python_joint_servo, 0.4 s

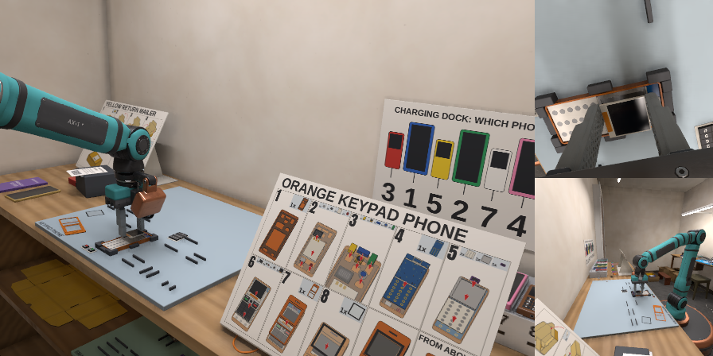R joints -13 -12 123 0 68 106, 502 102 44, 0 0 -100, 100 -5 0, 42. Base. Camera -113 -776 496, 77 57 -28, 61 -79 5
arm.servo_j([-0.225, -0.201, 2.155, 0.004, 1.186, 1.848])
arm.gripper.move(0.042)
base.move(0.000, 0.000, 0.000)

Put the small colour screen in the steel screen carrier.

arm.servo_j([-0.189, -0.228, 2.194, 0.086, 1.099, 1.788])
arm.gripper.move(0.037)
